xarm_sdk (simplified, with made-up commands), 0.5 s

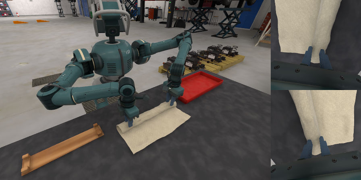R 463 -140 50, 0 1 -100, 100 -2 0, 22. L 464 140 51, 0 -1 -100, -100 0 0, 22. Base. Camera 818 -335 525, -69 45 -57, 55 84 1
right.set_servo_cartesian([462.7, -139.8, 50.1, -179.8, -0.6, 89.0])
right.set_gripper_position(171)
left.set_servo_cartesian([463.9, 139.6, 50.8, -179.9, -0.6, -90.1])
left.set_gripper_position(172)
base.move(0.0, 0.0, 0.0)

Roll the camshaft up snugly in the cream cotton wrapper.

right.set_servo_cartesian([495.2, -141.1, 63.0, -179.6, -0.6, 89.5])
right.set_gripper_position(201)
left.set_servo_cartesian([495.5, 140.2, 63.1, -180.1, -0.2, -90.1])
left.set_gripper_position(203)
base.move(-0.2, 0.0, 0.0)
